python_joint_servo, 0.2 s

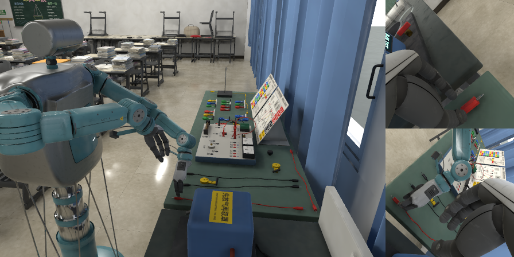R joints 106 52 -103 110 100 -43 -38, 488 -145 302, 34 -3 -94, 8 100 0, 26, tips 15 26 124, 24 68 125, 7 67 126. L joints 62 11 -76 50 96 -55 -67, 511 18 39, 0 0 -100, 0 100 0, 9, tips 15 -30 124, 16 -64 125, 6 -44 74. Torso joints 379. Base. Camera 707 -973 759, -13 91 -39, 99 14 0
right.servo_j([1.852, 0.907, -1.791, 1.912, 1.754, -0.759, -0.664])
right.gripper.move(0.026)
right.move_thumb(0.015, 0.026, 0.124)
right.move_index(0.024, 0.068, 0.125)
right.move_middle(0.007, 0.067, 0.126)
left.servo_j([1.074, 0.188, -1.325, 0.867, 1.669, -0.958, -1.168])
left.gripper.move(0.009)
left.move_thumb(0.015, -0.030, 0.124)
left.move_index(0.016, -0.064, 0.125)
left.move_middle(0.006, -0.044, 0.074)
torso.move(0.379)
base.move(0.000, 0.000, 0.000)

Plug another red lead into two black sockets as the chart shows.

left.servo_j([1.068, 0.185, -1.318, 0.863, 1.661, -0.957, -1.170])
left.move_index(0.015, -0.064, 0.125)
